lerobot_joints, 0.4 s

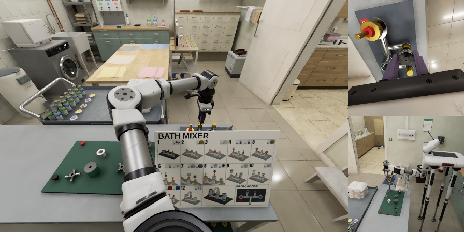R joints -29 104 97 88 75 84 -150, 785 -147 974, 0 0 -100, 100 4 0, 32. Torso joints 662. Base. Camera 254 0 1461, 75 0 -66, 0 -100 0
{"j1.pos": -28.7, "j2.pos": 104.5, "j3.pos": 97.0, "j4.pos": 88.1, "j5.pos": 75.4, "j6.pos": 83.9, "j7.pos": -149.9, "grip.pos": 29, "t1.pos": 662.2, "forward.pos": 0.0, "left.pos": 0.0, "turn_left.pos": 0.0}

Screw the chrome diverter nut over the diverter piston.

{"j1.pos": -28.5, "j2.pos": 102.8, "j3.pos": 98.8, "j4.pos": 88.6, "j5.pos": 77.1, "j6.pos": 81.9, "j7.pos": -150.3, "grip.pos": 24, "t1.pos": 662.2, "forward.pos": 0.0, "left.pos": 0.0, "turn_left.pos": 0.0}
